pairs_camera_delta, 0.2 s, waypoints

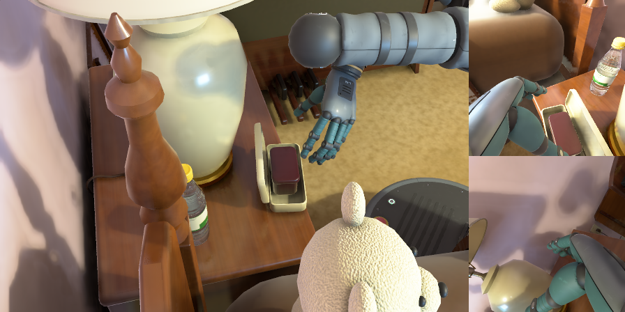R 163 -440 1128, -58 59 -56, -80 -28 54, 96, tips 15 -12 123, 21 106 124, 4 106 125, -13 107 122, -28 104 102. L 135 -46 1018, -52 61 60, -8 -73 68, 96, tips 15 14 122, 21 -104 125, 4 -109 124, -13 -109 120, -28 -105 102. Camera 885, -5 -66 -75

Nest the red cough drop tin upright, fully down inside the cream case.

R: position x=+0 y=+0 z=+0 rotation rx=+0.1 ry=+0.0 rz=+0.1 | L: position x=+3 y=-2 z=-2 rotation rx=-0.3 ry=+0.1 rz=-0.1 grip=-1 thumb thumb_x=+0 thumb_y=+0 thumb_z=+0 index index_x=+0 index_y=-5 index_z=-2 middle middle_x=+0 middle_y=+0 middle_z=+0 ring ring_x=+0 ring_y=+0 ring_z=+0 little little_x=-1 little_y=-4 little_z=-2
